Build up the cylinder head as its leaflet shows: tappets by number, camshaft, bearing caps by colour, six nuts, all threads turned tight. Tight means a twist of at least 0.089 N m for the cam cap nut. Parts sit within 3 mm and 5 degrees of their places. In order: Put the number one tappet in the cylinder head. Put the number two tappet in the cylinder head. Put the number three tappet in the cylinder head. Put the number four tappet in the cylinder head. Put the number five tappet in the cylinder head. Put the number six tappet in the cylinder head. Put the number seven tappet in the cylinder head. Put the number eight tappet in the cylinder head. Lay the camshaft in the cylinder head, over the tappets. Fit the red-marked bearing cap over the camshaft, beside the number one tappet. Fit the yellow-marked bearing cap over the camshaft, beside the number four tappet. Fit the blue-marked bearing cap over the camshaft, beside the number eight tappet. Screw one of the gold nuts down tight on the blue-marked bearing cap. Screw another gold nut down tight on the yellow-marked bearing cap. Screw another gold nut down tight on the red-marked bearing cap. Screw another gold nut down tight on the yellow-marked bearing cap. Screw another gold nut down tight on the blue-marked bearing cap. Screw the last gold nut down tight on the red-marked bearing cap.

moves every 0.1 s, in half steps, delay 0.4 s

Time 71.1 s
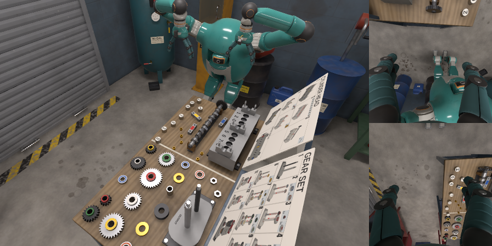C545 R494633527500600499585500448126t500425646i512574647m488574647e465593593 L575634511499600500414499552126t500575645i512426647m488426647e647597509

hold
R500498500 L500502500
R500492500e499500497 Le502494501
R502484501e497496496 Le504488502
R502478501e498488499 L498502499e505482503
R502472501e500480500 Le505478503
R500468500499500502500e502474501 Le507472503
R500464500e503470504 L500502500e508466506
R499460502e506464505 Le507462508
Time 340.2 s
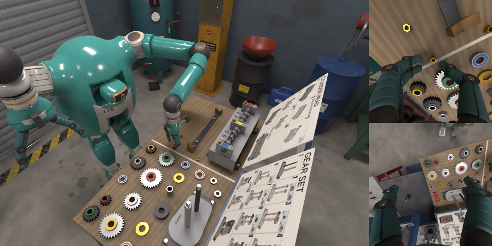C545 R415605333501600500569500573126t500425646i512574647m488574647e346573344 L489692411500600501543500410033t500526646i512475647m488475647e519609475

L500502496
L502506492498498499500
L502514490
L502518492499498502500
L501522494e498508490
L500524496
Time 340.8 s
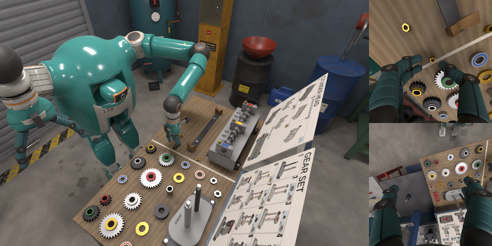C545 R415605333501600500569500573126t500425646i512574647m488574647e346573344 L489692411500600500543500410033t500526646i512475647m488475647e519609475

L500520496
L501514498
hold
hold
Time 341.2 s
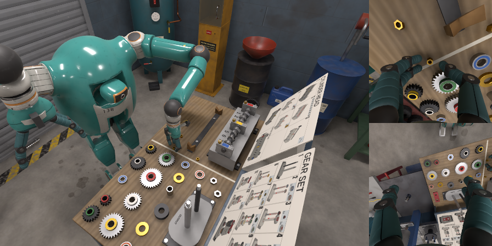C545 R415606333501600500569500573126t500425646i512574647m488574647e346573343 L489697409499600500545500410033t500526646i512475647m488475647e518611473

hold
Lt500495500i500505500m500505500
L500504500
Lt500495500i500505500m500505500
Lt500495500i500505500m500505500
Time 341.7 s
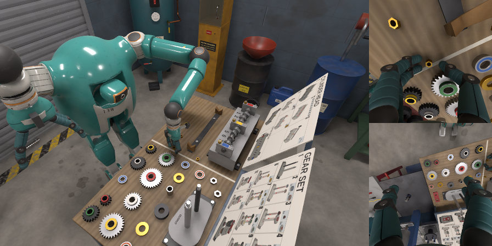C545 R415605333501600500569500573126t500425646i512574647m488574647e346573343 L489699409500600500545500410033t500526646i512475647m488476647e518613472

Lt500495500i500505500m500505500
Lt500495500i500505500m500505500
Lt500495500i500505500m500505500
Lt500495500i500505500m500505500
Lt500495500i500505500m500505500
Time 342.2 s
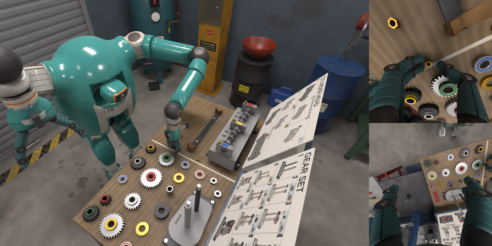C545 R415605333501600500569500573126t500425646i512574647m488574647e346573343 L489699408500600499545500410023t500521646i512481647m488480647e518613472

Lt500495500i500505500m500505500
Lt500495500i500505500m500505500
Lt500495500i500505500m500505500
Lt500500499i500501500m500506500
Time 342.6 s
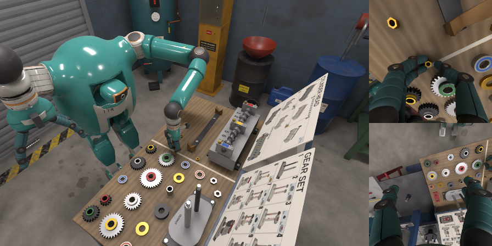C545 R415606333501600500569500573126t500425646i512574647m488574647e346573343 L489699408500600499544499410012t500515646i512487647m488486647e518613472

Lt500496498i500502499m500502499
Lt500493497i500504498m500504498
Lt500489496i500506497m500504497
Lm500505497
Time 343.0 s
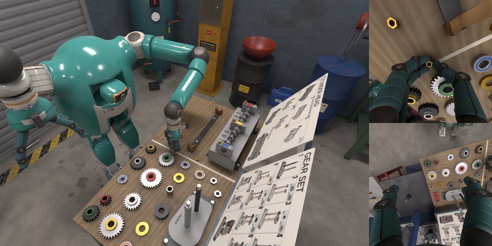C545 R415606333501600500569500573126t500425646i512574647m488574647e346573343 L489699408500600499544499410004t500512646i512491647m488491647e518613472

Li500506497m500506497
hold
hold
hold
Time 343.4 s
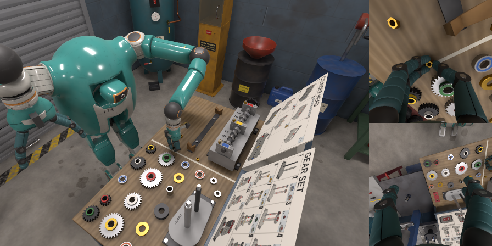C545 R415606333501600500569500573126t500425646i512574647m488574647e346573343 L489699408500600499544499410002t500511645i512492647m488492647e518613472

hold
hold
hold
hold
hold
